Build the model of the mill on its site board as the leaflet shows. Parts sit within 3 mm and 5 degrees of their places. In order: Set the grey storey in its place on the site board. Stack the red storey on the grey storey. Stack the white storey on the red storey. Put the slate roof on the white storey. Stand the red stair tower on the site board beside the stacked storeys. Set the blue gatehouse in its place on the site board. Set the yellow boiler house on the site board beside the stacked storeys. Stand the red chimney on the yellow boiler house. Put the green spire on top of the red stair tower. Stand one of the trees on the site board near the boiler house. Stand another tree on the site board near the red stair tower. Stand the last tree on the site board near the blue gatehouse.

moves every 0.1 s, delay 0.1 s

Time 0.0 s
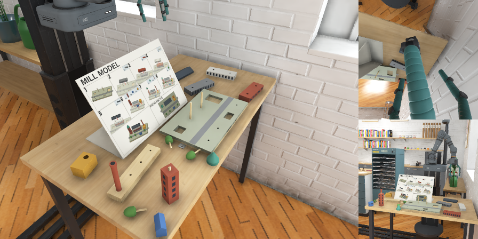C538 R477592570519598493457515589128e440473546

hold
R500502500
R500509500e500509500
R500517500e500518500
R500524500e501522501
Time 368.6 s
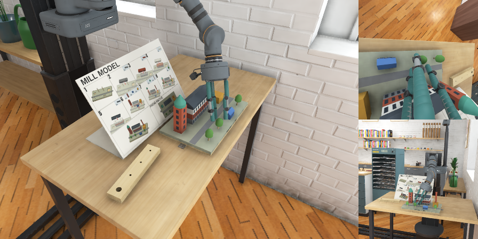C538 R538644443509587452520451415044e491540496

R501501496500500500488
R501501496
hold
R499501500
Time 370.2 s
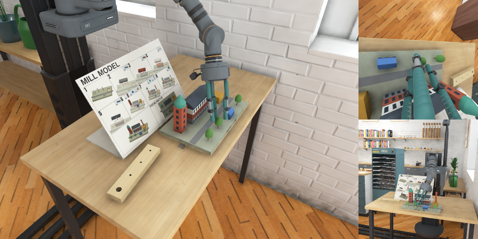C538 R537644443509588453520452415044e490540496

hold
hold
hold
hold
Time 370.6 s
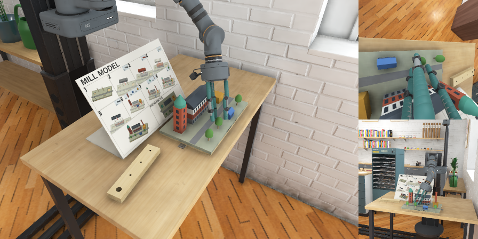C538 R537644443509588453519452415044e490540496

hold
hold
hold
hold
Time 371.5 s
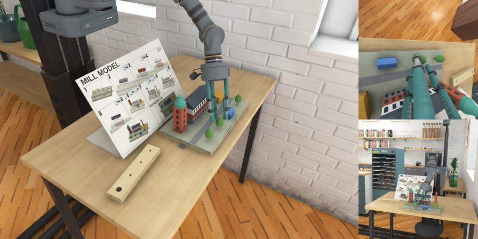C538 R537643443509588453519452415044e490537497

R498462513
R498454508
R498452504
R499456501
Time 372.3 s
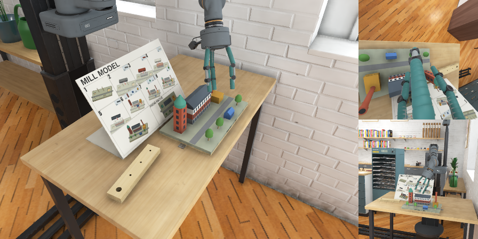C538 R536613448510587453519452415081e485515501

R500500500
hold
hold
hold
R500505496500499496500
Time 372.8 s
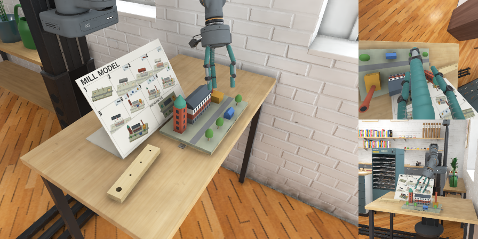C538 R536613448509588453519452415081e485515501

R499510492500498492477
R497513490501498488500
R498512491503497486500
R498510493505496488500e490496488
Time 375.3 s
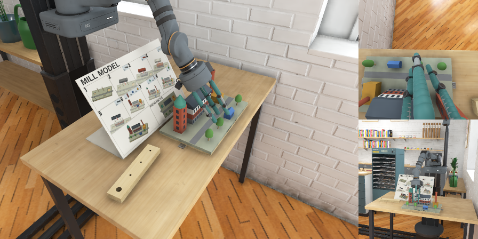C538 R539640439554582483513472405044e473535482

R505510498
R503504499
hold
hold
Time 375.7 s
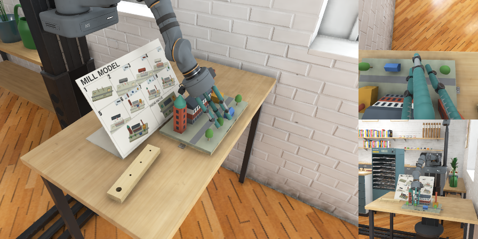C538 R540642438554582483513471405044e474538481

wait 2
R499500500
R499501500500500500488
R499501501
R499501501
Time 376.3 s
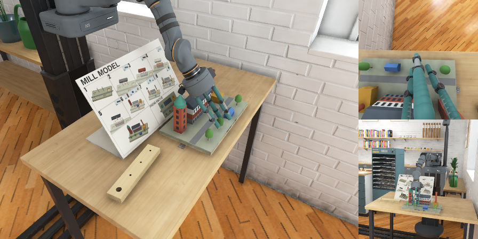C538 R540643438554582483513471405038e474539482

hold
hold
R499500500
R498500500
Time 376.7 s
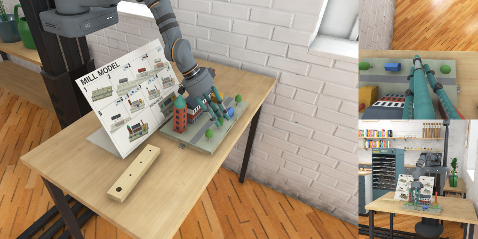C538 R540643438554582483513471405034e474539482

R498500501
R498500502
hold
R500500501500500500510
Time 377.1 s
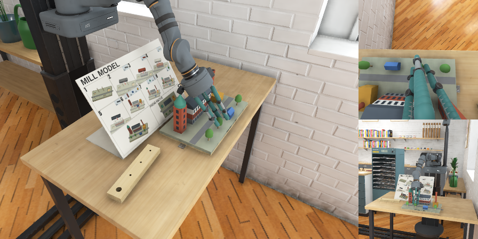C538 R539643439554582482513471405034e474538482

R501500500
R501499499
hold
hold
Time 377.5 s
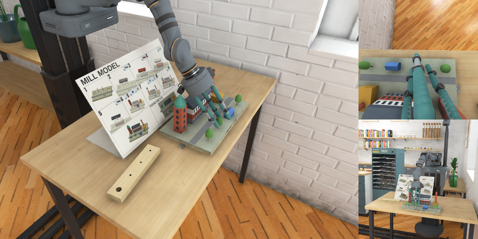C538 R539642438554582482513471405044e474538482

hold
hold
hold
hold
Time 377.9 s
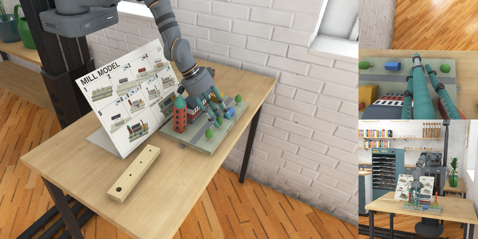C538 R539642439554582482513471405044e474538482

hold
hold
hold
hold
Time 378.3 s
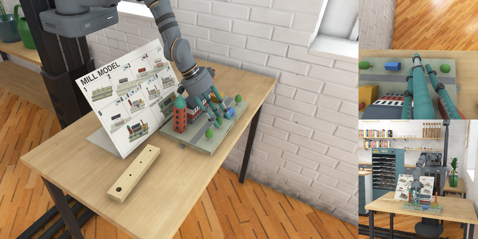C538 R539642439554582482513471405044e474538482

hold
R494489502
R488476504500500500536
R488462504
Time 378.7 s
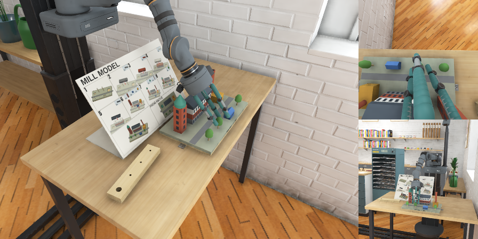C538 R537637439554582482513471405044e472533484

R492454503
R497452501
R499456501
R500467501
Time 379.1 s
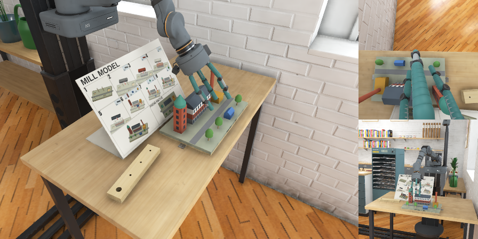C538 R535618440554582482512471405075e468516486

R500478500
R500489500
hold
hold
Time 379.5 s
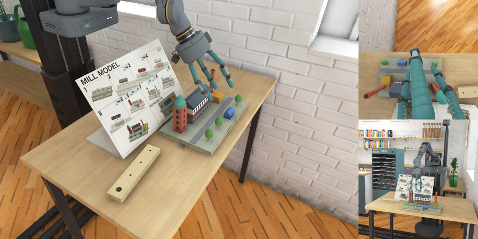C538 R535612440554582482513471405080e467511487

hold
hold
hold
hold
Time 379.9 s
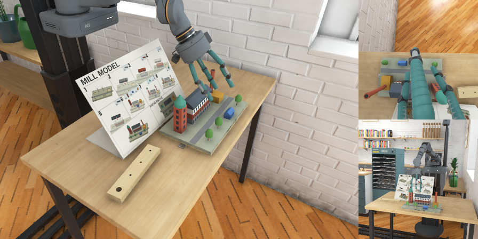C538 R535612440554582483513471405080e467511486

hold
hold
hold
hold
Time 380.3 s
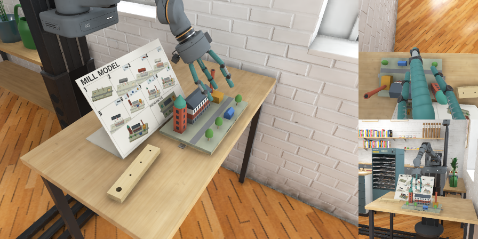C538 R535612440554582483513471405080e467511486

done
